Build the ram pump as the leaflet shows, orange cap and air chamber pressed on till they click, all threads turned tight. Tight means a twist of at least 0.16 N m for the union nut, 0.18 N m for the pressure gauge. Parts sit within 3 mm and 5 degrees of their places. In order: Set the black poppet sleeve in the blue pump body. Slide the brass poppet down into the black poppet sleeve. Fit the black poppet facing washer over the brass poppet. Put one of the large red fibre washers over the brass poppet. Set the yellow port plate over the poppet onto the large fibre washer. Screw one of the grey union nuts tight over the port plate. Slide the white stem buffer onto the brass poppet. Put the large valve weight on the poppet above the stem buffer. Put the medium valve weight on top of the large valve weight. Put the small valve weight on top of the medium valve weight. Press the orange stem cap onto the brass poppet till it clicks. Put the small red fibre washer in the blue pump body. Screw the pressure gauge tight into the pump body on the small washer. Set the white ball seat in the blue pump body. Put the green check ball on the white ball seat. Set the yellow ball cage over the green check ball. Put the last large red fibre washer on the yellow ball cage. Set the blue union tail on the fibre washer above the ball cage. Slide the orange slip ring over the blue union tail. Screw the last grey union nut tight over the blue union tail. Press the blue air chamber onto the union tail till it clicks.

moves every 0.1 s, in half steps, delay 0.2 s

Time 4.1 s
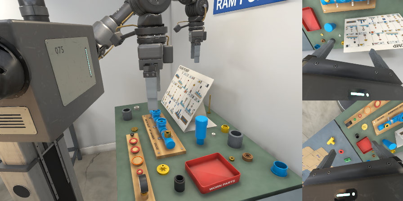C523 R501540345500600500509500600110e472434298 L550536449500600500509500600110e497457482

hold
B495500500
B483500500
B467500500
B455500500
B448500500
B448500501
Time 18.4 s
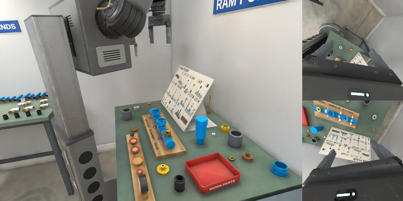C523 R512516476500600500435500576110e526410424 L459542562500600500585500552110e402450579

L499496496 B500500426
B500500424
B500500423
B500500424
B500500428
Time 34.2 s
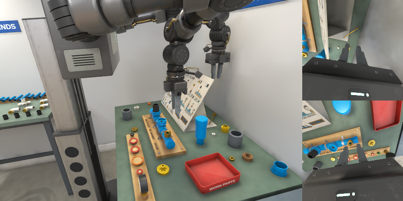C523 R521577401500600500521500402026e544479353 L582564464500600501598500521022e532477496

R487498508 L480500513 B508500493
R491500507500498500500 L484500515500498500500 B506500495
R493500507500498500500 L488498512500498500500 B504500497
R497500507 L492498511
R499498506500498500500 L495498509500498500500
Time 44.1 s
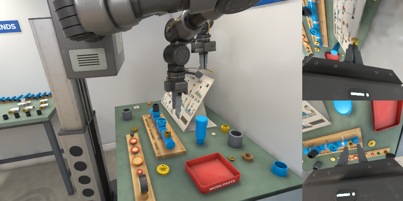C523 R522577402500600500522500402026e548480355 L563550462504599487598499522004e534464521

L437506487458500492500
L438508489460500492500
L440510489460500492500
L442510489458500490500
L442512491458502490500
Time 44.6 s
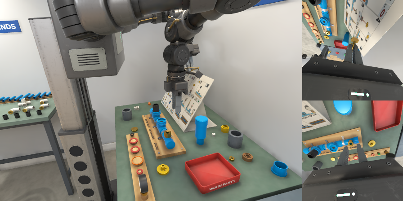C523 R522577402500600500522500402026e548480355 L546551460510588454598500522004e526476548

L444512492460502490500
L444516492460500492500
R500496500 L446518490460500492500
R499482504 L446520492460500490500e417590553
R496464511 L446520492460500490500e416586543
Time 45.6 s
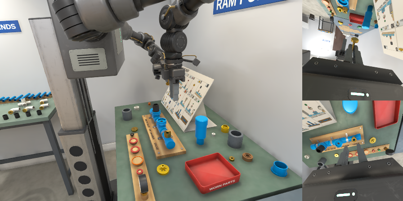C523 R520564408500600500522500402026e547469360 L517561456520534408598500521004e490519578

R468454572 L448540494460500490500
R467464576 L453544495462498490500
R466472580e477468586 L457546496469498493500
R466480582 L467540497477500495500
R466486582500500500500 L479530497487500496500
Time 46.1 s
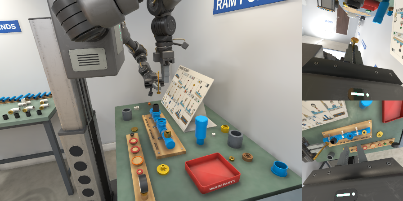C523 R512552426500600500522500402026e543456379 L505571455522499402598500522004e475537576

R467494578 L491516497
R471500573 L498504498
R475504564
R478506556
R483506545 L500500500
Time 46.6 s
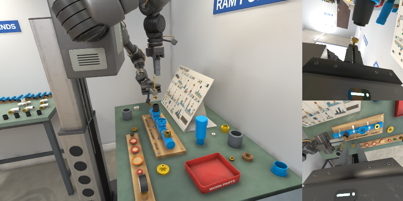C523 R504550446500600500522500402026e537453400 L501576454522491403598500522004e471545573

R487506532
R494502517
hold
hold
hold
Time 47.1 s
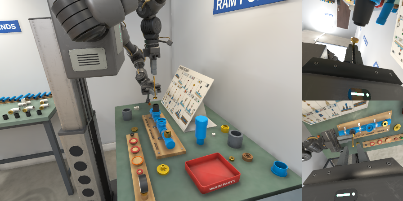C523 R501551455500600500522500402026e533455411 L501576455522491403598500522004e471544573

hold
R498518500 L500500500498500500500
R498534498
R500538498
R502532498
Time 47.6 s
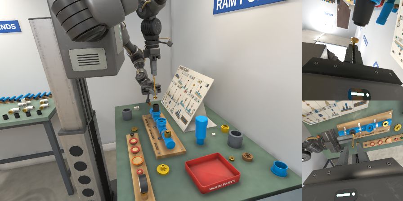C523 R500553455500600500522500402026e533456411 L501576454522490403598500522004e471545573

R500520500
hold
hold
R500500498500500500474
R500500498
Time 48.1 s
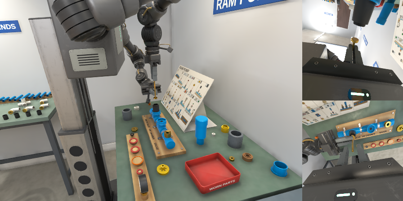C523 R501558455500600500522500402026e535461413 L501577454522490403598500522004e471545573

hold
hold
hold
hold
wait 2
L500500500502500500525
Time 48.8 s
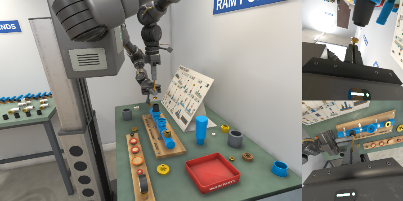C523 R501558455500600500522500402005e535461413 L501577454522490403598500522004e471545573

hold
hold
hold
hold
hold
L499500506500500500506
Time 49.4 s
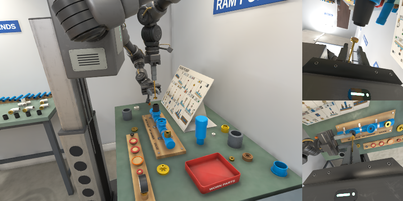C523 R501559455500600500522500402005e535461413 L501577454522491403598500522029e471545573

L496500517
L495500531504500501500
L492498544511500504500
L495496549521500505500
L498492551531502507500
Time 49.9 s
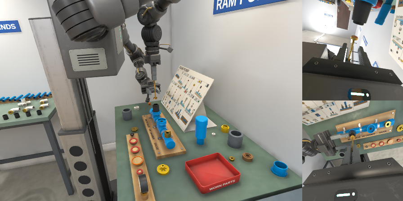C523 R501559455500600500522500402005e535461413 L500577459522493403598500522035e470542575

L503488548536502509500
L511482545538500508500e494418537
L516478540540500508500
L520474537540500510500
L524474535540500510500
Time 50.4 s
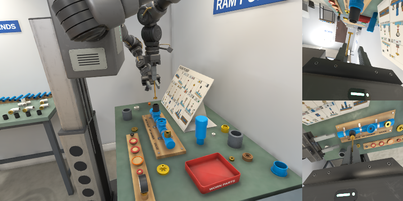C523 R501558455500600500522500402005e535461413 L501574472521522405598500522035e466524586

L527472532540500510500
L531474530540502510500
L534474527540502508500
L536474527540500508500
L536476527540500510500
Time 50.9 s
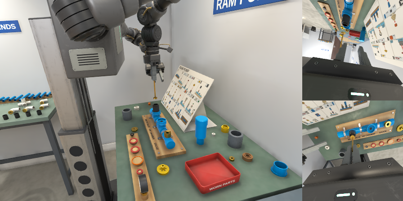C523 R500559455500600500522500402005e535461413 L508567480518556419598500522035e468508590

L537478529540500510500
L538478527540500510500
L540478526540500510500e593438462
L541480528540502510500
L541480528540502512500
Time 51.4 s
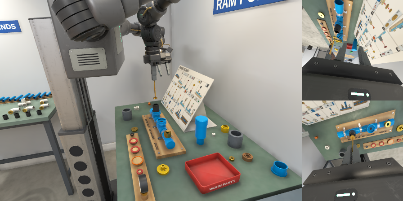C523 R501559455500600500522500402005e535461413 L518561488513581443598499522035e485497585

L541482528540500512500
L541482528540500510500
L538486527540500510500e574432426
L532488523540500510500e568418417
L525492520540500510500e561410410
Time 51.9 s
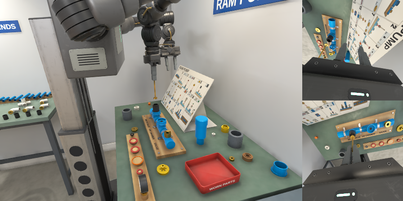C523 R501559455500600500522500402005e535461413 L529556496506597475598499522035e506482572

L517494516534500509500e547432424
Le524468458
hold
hold
hold
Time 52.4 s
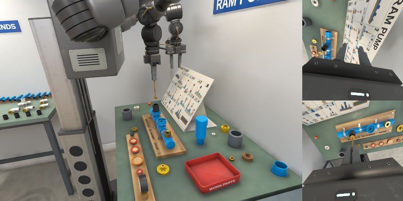C523 R501558454500600500522500402005e535461413 L534554499500600500598500522035e518465555

hold
hold
L499500496
hold
hold
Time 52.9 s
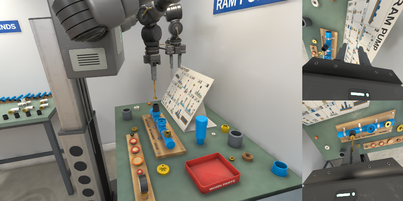C523 R501559455500600500522500402005e535461413 L533554500500600500598500522035e518465555

hold
hold
hold
R506500499500502500500 L506500497500502500500 B498500502
R514500498e499492494 L514500496 B494500505
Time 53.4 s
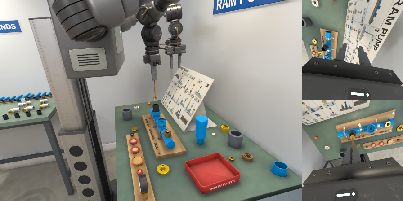C523 R501559455500600500522500402005e535461413 L533554500500600500598500522035e518465555

R518498499e502492490 L520500497 B491500508
R520496499 L524498496 B489500510
R524498496500502500500 L526498496500502500500 B488500510
R525500494500504500500 L527498494500504500500 B488500510
R519500493 L525500490 B491500508
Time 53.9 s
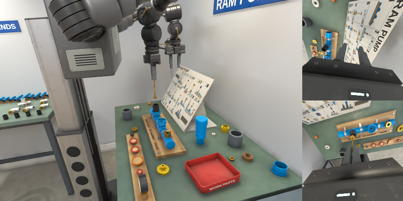C523 R500558456500600500523500403005e532460412 L532554501500600500597500523035e514465555

R513500494500502500500 L519500489500502500500 B495500505
R509500495500502500500 L513502490500502500500
R507500493500504500500 L511502490500504500500
R503500493 L507500491
hold
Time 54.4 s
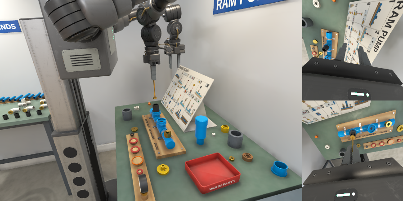C523 R500558456500600500523500403005e531460411 L532554501500600500597500523035e509466553

hold
L498500500
hold
hold
hold
